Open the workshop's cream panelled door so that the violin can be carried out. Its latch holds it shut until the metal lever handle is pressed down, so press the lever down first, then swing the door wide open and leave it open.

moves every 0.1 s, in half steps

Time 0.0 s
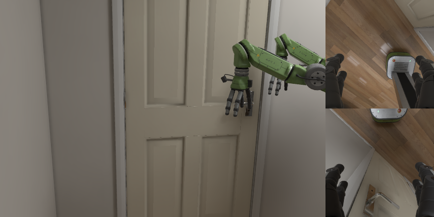C516 R656606722500600500442500418126t518426647i518574647m482574647r482426647e721571692 L585606626500600500558500582126t518574647i518426647m482426647r482574647e657565606

R504498500 L504498500
R502502500 L504502500
R502514500e498516502 L502514500e498516502
R502530498e498532502 L502530500e498532502
R504546498e498546502 L502544500e498544502
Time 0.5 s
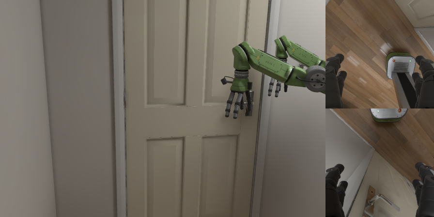C516 R656609722500600500442500418126t518426647i518574647m482574647r482426647e721574692 L585610626500600500558500582126t518574647i518426647m482426647r482574647e657569606

R502554500e498554502 L502552500e500552500
R502552500e498554502 L504552500e500552500
R504546500e498550502 L504548498e498550500
R504544500e498546502 L504542498e498546502
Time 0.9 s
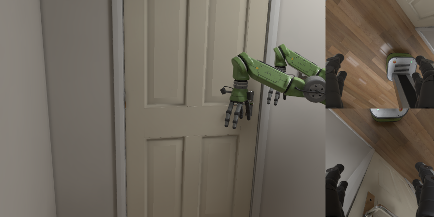C516 R655620722500600500442500418126t518426647i518574647m482574647r482426647e721585692 L585621626500600500558500582126t518574647i518426647m482426647r482574647e657579606

R504544500e498544502 L502542500e498544502
R502540500e498542502 L502540500e498542502
R502540498e498542502 L502540500e498542502
R502538500e498540502 L502538500e498540502
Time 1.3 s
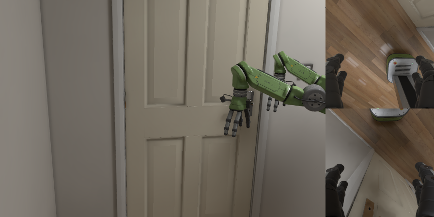C516 R656630722500600500442500418126t518426647i518574647m482574647r482426647e721594692 L585630626500600500558500582126t518574647i518426647m482426647r482574647e657588606

R502530500e496534502 L502528500e496534502
R504514500e496520500 L504514500e496522502
Re498506500 Le498508502
hold
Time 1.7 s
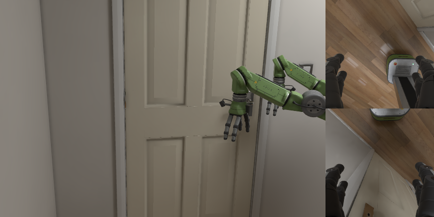C516 R656634722500600500442500418126t518426647i518574647m482574647r482426647e721599692 L585634626500600500558500582126t518574647i518426647m482426647r482574647e657593606

L504498498
Re496502502 Le496502502
hold
hold
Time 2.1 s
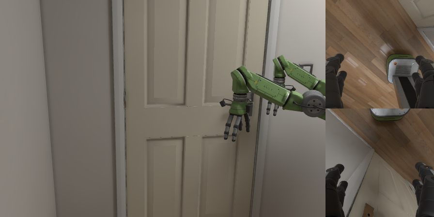C516 R656634722500600500442500418126t518426647i518574647m482574647r482426647e721599692 L585634626500600500558500582126t518574647i518426647m482426647r482574647e656593606

R492498500506496500500t500502500i500499500m500499500r500501500 L499504488
R484496501512492499500t500507500i500493500m500493500r500507500 L495508476502498502500e497518490
R474494503518488495500t500512500i500488500m500488500r500512500e486500497 L494514460504498502500e497528484
R466494504522486495500t500511500i500489500m500489500r500511500 L495516448504498502500
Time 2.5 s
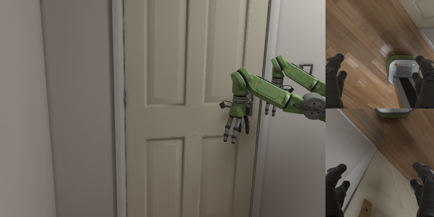C516 R652633723502600507446507416117t518433647i518567647m482567647r482433647e718599691 L584635622499600501557500582126t518574647i518426647m482426647r482574647e656596604

R458490504524484495500t500509499i500490499m500490499r500510499 L499516438506498504500
R456488504526484493500t500506500i500489500m500489500r500511500 L506514432506496504500
R458488504526484493500t500504500i500489500m500489500r500511500 L514512429506496504500
R460488502526484495500t500505500i500488500m500488500r500512500 L516510429506496504500
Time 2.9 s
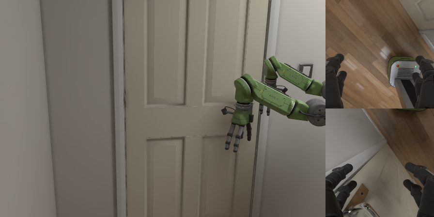C516 R644631724505597523456523413096t518443647i518555647m482555647r482445647e710597688 L584638610497600505556498583126t518574647i518426647m482426647r482574647e660601598

R460488504528482495500t500507500i500489500m500489500r500511500 L518508429506496504500
R458486504528482493500t500508500i500489500m500489500r500511500 L520508431504496502500
R458488504526484493500t500509500i500489500m500489500r500511500 L522506431504496502500
R458488504526484493500t500509500i500495500m500495500r500505500 L522506431506496504500
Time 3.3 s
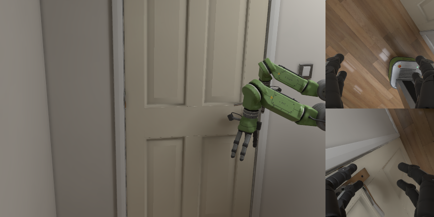C516 R634628725505590544469544415072t518452647i518540647m482540647r482460647e703597685 L588641593494599509553495585126t518574647i518426647m482426647r482574647e665603592

R458490504526482493500t500509500i500495500m500495500r500505500 L524506431506496504500
R458490504526482493500t500508500 L526506431506496504500
R458492506526482493500t500505500 L528506431504496502500
R458492506528482493500t500501500i500499500m500499500r500501500 L528506433504496502500
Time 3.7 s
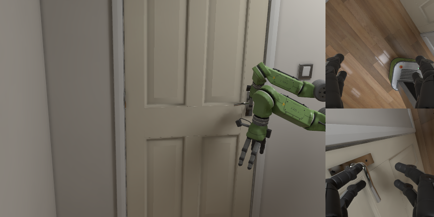C516 R624626727504579561483560422057t518462647i518536647m482536647r482464647e696596681 L592642579490599514551493586126t518574647i518426647m482426647r482574647e669606587

R458494508528484495500t500505499i500491498m500491498r500509498 L528504433504496504500
R459496510526482495500t500502500i500499500m500499500r500501500 L529504435506496504500
R463500516524484493500t500505499i500495499m500495499r500505499 L529502441504496504500
R467506518522484495500t500500501i500504501m500504501r500496501 L527502451504498502500
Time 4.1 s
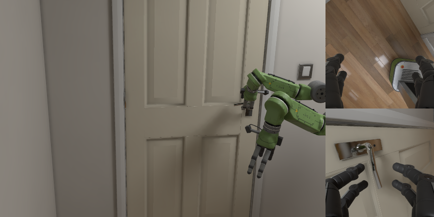C516 R615625729500566575495575434050t518465646i518532646m482532646r482468646e691597678 L597643566487598517549491587126t518574647i518426647m482426647r482574647e673608583

R475510519518488497500 L520502465502498502500
R485510517512492499500t500499500 L513500475
R493504512506494500500 L509500486
hold
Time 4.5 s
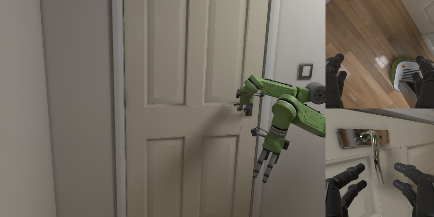C516 R610627732496559581500581441053t518465647i518535647m482535647r482465647e689599678 L600644560486597518548491587126t518574647i518426647m482426647r482574647e674608582

R504500500 L504498500
R506500500500500500500
hold
hold
R504498500 L504498502
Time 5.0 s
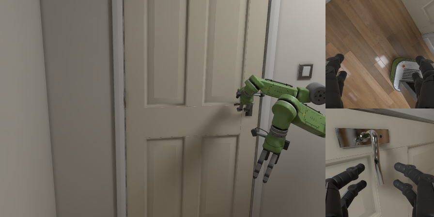C516 R610627732495559581501581441053t518465646i518535647m482535647r482465647e690600678 L600644560486597518548491587126t518574647i518426647m482426647r482574647e674608582

R508498502 L506496502
hold
hold
hold
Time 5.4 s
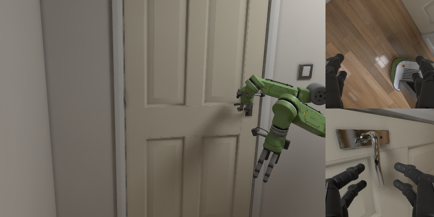C516 R611627733495559581501581441053t518465646i518535647m482535647r482465647e690600678 L601644560486597518548491587126t518574647i518426647m482426647r482574647e674608582

hold
R501510514504500500500t500504501i500495500m500495500r500505500
R500522530506498500500t500510501i500490500m500490500r500510500 L502498500
R500534542506496500500t500512500i500488500m500488500r500512500
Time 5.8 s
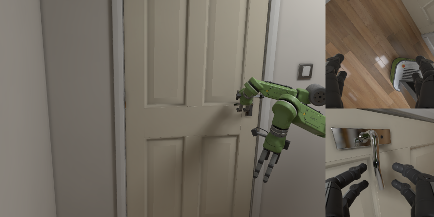C516 R610630737495557582501582443041t518472647i518529647m482529647r482471647e690601679 L600644560486597518548491587126t518574647i518426647m482426647r482574647e674608582

R500540542506494498500t500513500i500487500m500487500r500513500
R502548536504492494500t500512500i500488500m500488500r500512500
R505552524505492488500t500509497i500487496m500487496r500513496
R509550515505492482500t500502500i500498500m500498500r500502500
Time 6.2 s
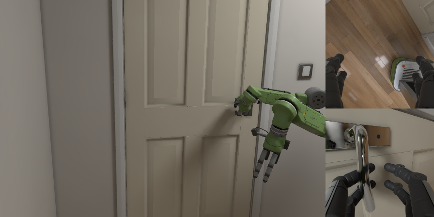C516 R610640743494554584509584447013t518485646i518514645m482514645r482486645e691606682 L600644560486597518548491587126t518574647i518426647m482426647r482574647e674608582

R514544505503494476500t500504499i500495499m500495499r500505499
R518536501503494472500t500515495i500482493m500482493r500518493
R522536501504494468500t500524489i500469484m500469484r500532483
R524536501504494466500t500518492i500477488m500477488r500525487
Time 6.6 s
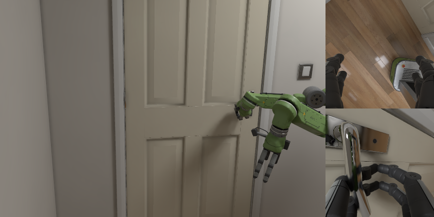C516 R613646745502552585529581449000t518492644i518502641m482504642r482493643e689605683 L600644560486597518548491587126t518574647i518426647m482426647r482574647e674608582

R526532499504496466500t500510496i500490495m500489495r500514494
R528528501504496466500t500506499i500496499m500495498r500508498e488504499
R530526504504494466500t500503500i500500501m500499500r500504499e494516500
R530524504504494466500t500502500i500503501m500501501r500502500e498520498 Le496502498
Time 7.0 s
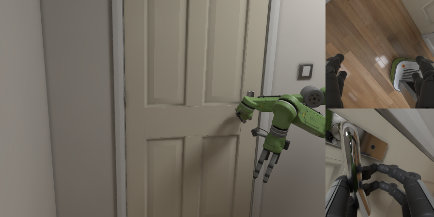C516 R617650745511549587549573453000t518490645i518504643m482505643r482492644e686604683 L600644560486597518548491587126t518574647i518426647m482426647r482574647e674609582

R530522502504496468500t500501500i500504501m500503501r500501500
R530520498503496472500t500500501i500505502m500504502r500499501e496508496
R529518489501498476500t500499501i500505502m500504502r500499501e500514492 Le498498500
R522514465499502488500i500504502m500504502r500499501
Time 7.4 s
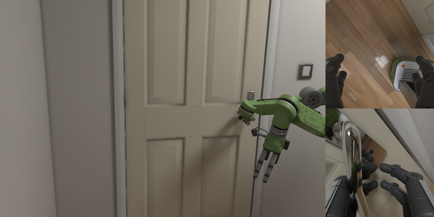C516 R621652744518545587563563454005t518487646i518509645m482509645r482488646e685605682 L600644560486597518548491587126t518574647i518426647m482426647r482574647e674609582

R513510437498506502500i500503501m500503501
R503504410497510516500t500501500i500503501m500503501r500501500
R494498396497512528500
R484494395496512534500
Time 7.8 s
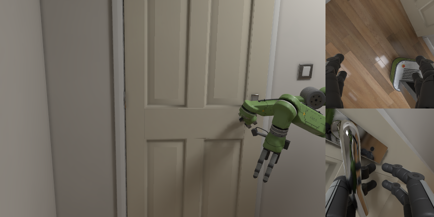C516 R620651729519549585553568449010t518486647i518512646m482512646r482486647e684604675 L600644560486597518548491587126t518574647i518426647m482426647r482574647e674609582

R481494403496510536500m500501500
R479492411496510538500
R476492415494510538500t500501500r500501500
R474490415492510538500
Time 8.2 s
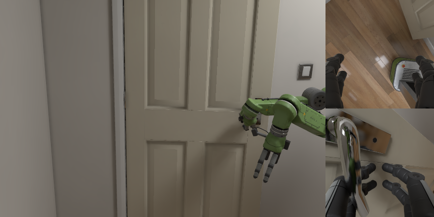C516 R613648707510557582526578443010t518486647i518512646m482512646r482486647e683603667 L600644560486597518548491587126t518574647i518426647m482426647r482574647e674609582

R474486415488510535500t500499500r500499500
R474482417484510533500t500499500i500502500m500501500r500498500
R474474421482510531500t500498500i500503500m500502500r500498500
R478474429481510527500t500498500i500503500m500503500r500498500
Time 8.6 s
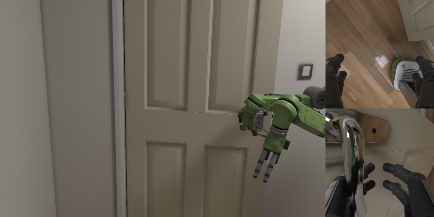C516 R607644690501567574504574433014t518484647i518514646m482514646r482483647e682600660 L600644560486597518548491587126t518574647i518426647m482426647r482574647e674609582

R481474435481508523500t500494499i500506500m500507500r500495499
R483478441483506519500t500489499i500512500m500512500r500489499
R485482445485504517500t500489500i500513501m500513501r500489500
R489486451485502513500
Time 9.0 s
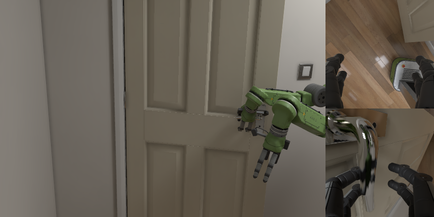C516 R602641678495575566492566425037t518473646i518525646m482525647r482473646e681596656 L600644560486597518548491587126t518574647i518426647m482426647r482574647e674608582

R492490460487502511500
R496492468489500509500
R497494476494500506500
R501498488496500504500i500501500
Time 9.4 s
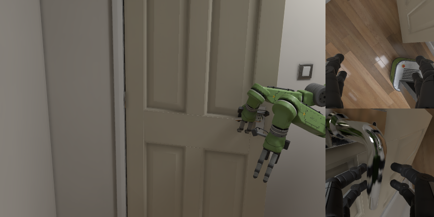C516 R601639672491578562489561421041t518471647i518528647m482528647r482471647e681595654 L600644560486597518548491587126t518574647i518426647m482426647r482574647e674608582

hold
hold
hold
Rt500498500
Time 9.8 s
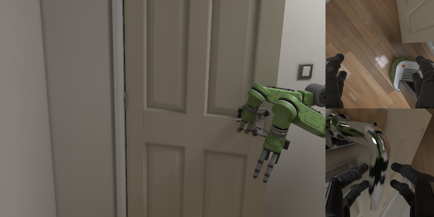C516 R601640671491579561488560421041t518472647i518529647m482528647r482471647e681595654 L600644560486597518548491587126t518574647i518426647m482426647r482574647e674608582

R504498502
R502488492498500502500
R499470476492498508500
R502444462483496513500
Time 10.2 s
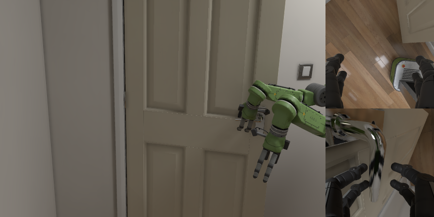C516 R600636668488581558487556418042t518471646i518529647m482528647r482471647e681595654 L600644560486597518548491587126t518574647i518426647m482426647r482574647e674608582

R514420459475494517500
R538420456471492518500
R571444452469492518500
R597472449469492516500t500505500i500494500m500494500r500506500
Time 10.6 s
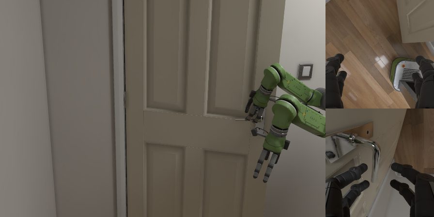C516 R609623658473588539486536408042t518471646i518529647m482528647r482471647e689601654 L600644560486597518548491587126t518574647i518426647m482426647r482574647e674608582

R609488452469492514500t500511500i500488500m500488500r500511500
R612496460471490511500t500512500i500488500m500487500r500512500
R614502470472490509500t500510500i500494500m500494500r500507500
R615502490472492509500t500505500i500495500m500495499r500505500
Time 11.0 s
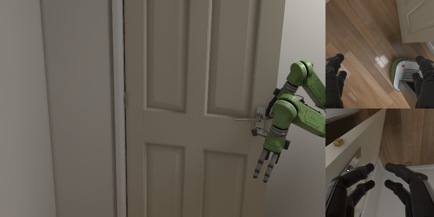C516 R632622650462591517491515402018t518484646i518518647m482517647r482482647e709613658 L600644560486597518548491587126t518574647i518426647m482426647r482574647e674608582

R613502514470492508500t500502499i500494498m500494498r500505498
R600498547470492506500t500509496i500484494m500484494r500515494
R580494578472492505500t500502500i500497499m500497499r500503499
R557490601474492507500t500506498i500492497m500492497r500508497
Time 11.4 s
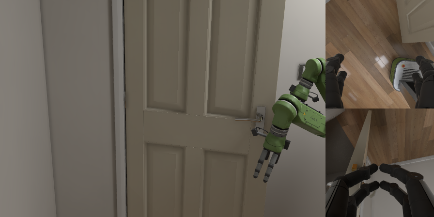C516 R650620660456590496497493400003t518489645i518508644m482508644r482491644e727621669 L601643560486597518548491587126t518574647i518426647m482426647r482574647e674608582

R536490612476492507500t500496502i500507503m500508503r500494503
R520490617478494509500
R506490620478494509500r500494503
R486488613479494511500t500498501
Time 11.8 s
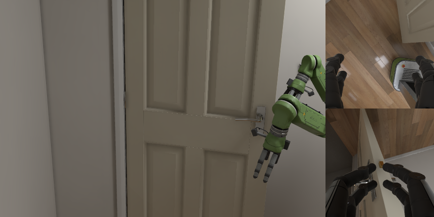C516 R653618684450584478503476403011t518486646i518514646m482514646r482486646e732624681 L600644560486597518548491587126t518574647i518426647m482426647r482574647e674609582

R462482604479492511500
R438476579479492511500
R417472546479492509500
R415472514486492507500
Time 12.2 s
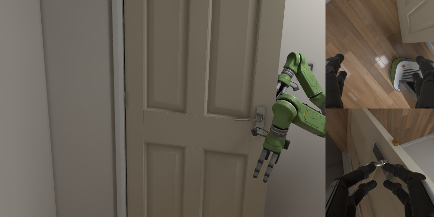C516 R638613697447576462511462408013t518485647i518514646m482514646r482486647e719623695 L600644560486597518548491587126t518574647i518426647m482426647r482574647e674609582

R432476492490494503500
R461484486
R487492489
hold
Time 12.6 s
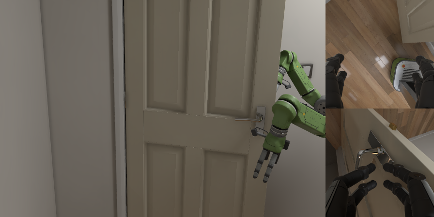C516 R630610695448575459513460409013t518485647i518514646m482514646r482486647e710620698 L600644560486597518548491587126t518574647i518426647m482426647r482574647e674609582

R504500500500500502500
hold
hold
hold
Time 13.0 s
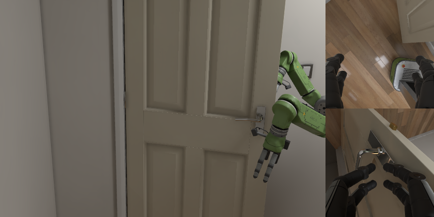C516 R630611696447574459513460410013t518485647i518514646m482514646r482486647e710621698 L600644560486597518548491587126t518574647i518426647m482426647r482574647e674609582

hold
hold
R502498498
hold
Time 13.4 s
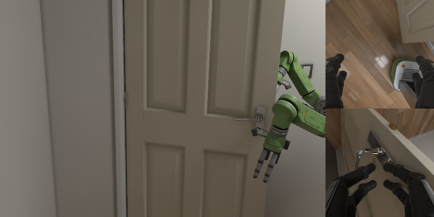C516 R630611695447574459514460409013t518485647i518514646m482514646r482486647e710621698 L600644560486597518548491587126t518574647i518426647m482426647r482574647e674609582

hold
hold
R496496492
R489494481
R482492471
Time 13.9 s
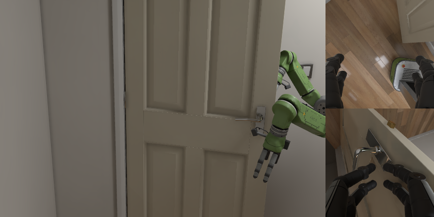C516 R629610693447574459514460410013t518485647i518514646m482514646r482486647e709620697 L600644560486597518548491587126t518574647i518426647m482426647r482574647e674609582

R474490463500498500500
R469488448
R461486436500498502500
R456486424m500506502
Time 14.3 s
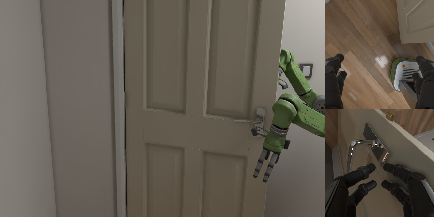C516 R622608684448574458515459410013t518485647i518514646m482511645r482486647e704619693 L600643560486597518548491587126t518574647i518426647m482426647r482574647e674609582

R452486415502500504500m500506502
R453486409502500504500m500507502
R453488407502502506500
R455488405504502506500m500505501
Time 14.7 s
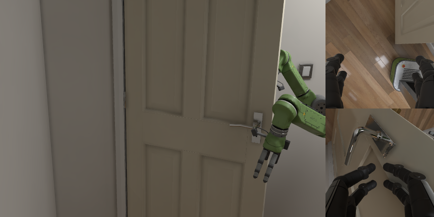C516 R611606665446573459516461409013t518485647i518514646m482515647r482486647e697616684 L600644560486597518548491587126t518574647i518426647m482426647r482574647e674609582

R457490406504502506500
R459488408502502508500
R457490408502504508500m500501500
R455490407502504508500m500499500
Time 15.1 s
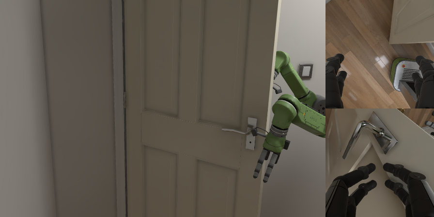C516 R602604646442572461516463408013t518485647i518514646m482517647r482486647e692613672 L600644560486597518548491587126t518574647i518426647m482426647r482574647e674609582

R453490409504504508500m500498500
R449490411503504510500
R447492413503504510500m500499500
R446492417503504510500
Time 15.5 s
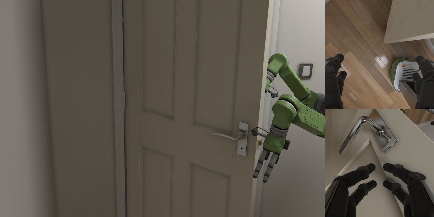C516 R590602627438570465515466407013t518485647i518514646m482513646r482486647e688608661 L600644560486597518548491587126t518574647i518426647m482426647r482574647e674609582

R446490423503504510500
R448492429502504508500
R451492433502504508500
R453492439501504510500
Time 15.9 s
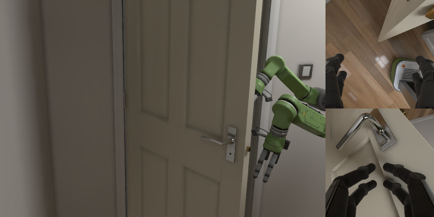C516 R579601611433567468515469406013t518485647i518514646m482514647r482486647e684599652 L600644560486597518548491587126t518574647i518426647m482426647r482574647e674609582

R457492444501504510500
R461494448502504508500
R468494454504502506500
R481496473502502504500
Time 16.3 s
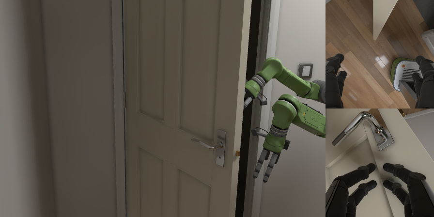C516 R571600600430564470514471405013t518485647i518514646m482514647r482486647e681588645 L600644560486597518548491587126t518574647i518426647m482426647r482574647e674609582

hold
R502498504500500502500
hold
R504498504
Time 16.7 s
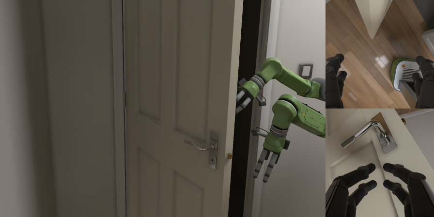C516 R569599598429563470514472405013t518485647i518514646m482514647r482486647e681587644 L600644560486597518548491587126t518574647i518426647m482426647r482574647e674608582

hold
hold
hold
hold
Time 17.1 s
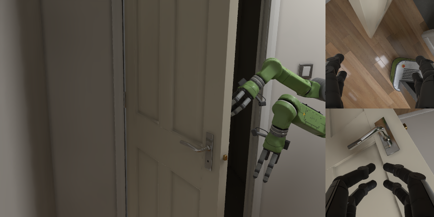C516 R569600598429563470514472405013t518485647i518514646m482514647r482486647e681587644 L600644560486597518548491587126t518574647i518426647m482426647r482574647e674609582

R507502524500502498500e500496500 L489494511498500508500e494522502
R509508551500502494500t500497500i500503500m500503500r500497500e501498512 L475490527493498514500e492536508
R516514577500500492500t500492500i500509500m500509500r500491500e501500518 L469484550487498519500e503542520
R521514595501500490500t500487500i500514500m500514500r500486500e505500526 L472478571483498525500e516542533
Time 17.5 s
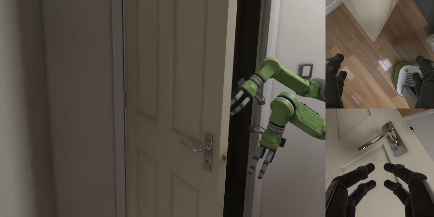C516 R570601607431566472512472405019t518482647i518517646m482517647r482483647e682588649 L595642565478597513547499588126t518574647i518426647m482426647r482574647e674614584

R531516604501500490500t500484500i500517500m500517500r500483500e506498530 L485472591480498529500e534544542
R541514602499500490500t500482500i500518500m500518500r500481500e510498531 L497466604482496531500e544542542
R549512599497498490500t500482500i500519500m500519500r500481500 L500460604484498531500
R553510595497496490500t500485500i500516500m500516500r500484500 L493458596487500527500
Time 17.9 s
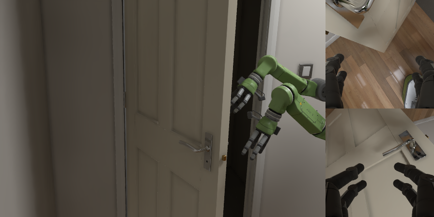C516 R577605628436571471510470405060t518461647i518537647m482537647r482462647e687591660 L592636585458591499543521588126t518574647i518426647m482426647r482574647e682622593

R559508591497496490500 L476460583489502523500
R563506587497494490500 L458464566491502522500
R570504584494494492500 L446468545491502520500
R576500578494492494500 L440472529493502516500
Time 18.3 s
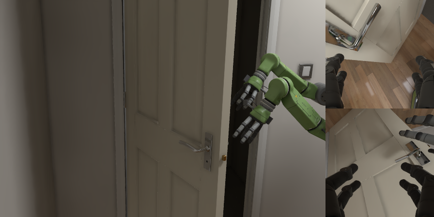C516 R588606644441574467511468406079t518452647i518547647m482547647r482453647e693599671 L586629598445584493540533585126t518574647i518426647m482426647r482574647e679624597

R582496568494492494500 L441476513495502512500
R583492558494492496500 L446480503496500508500
R568492544494492496500 L450486495498500508500
R549494529496494498500 L452488489498502506500
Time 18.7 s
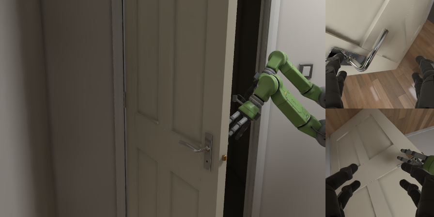C516 R606605658445573460516463409079t518452647i518547647m482547647r482453647e702605679 L571624600439579490538540584126t518574647i518426647m482426647r482574647e670622598

R527496513 L451490485498502504500
L445490483500502504500
L435490481500502504500
Re460536504 L419490476498502504500e436486495
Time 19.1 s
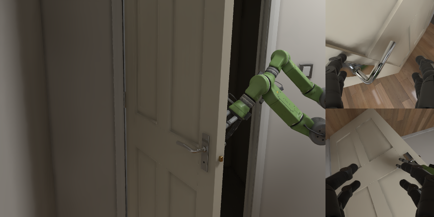C516 R609605660446573459517462409079t518452647i518547647m482547647r482453647e704606680 L560622597437577490538541583126t518574647i518430648m482426647r482574647e661619598

L411490471498502504500i500495498
L410490469500504504500i500494498
Re462538506 L412490467500504504500i500494498
R506498500498500500500 L416488467500504504500
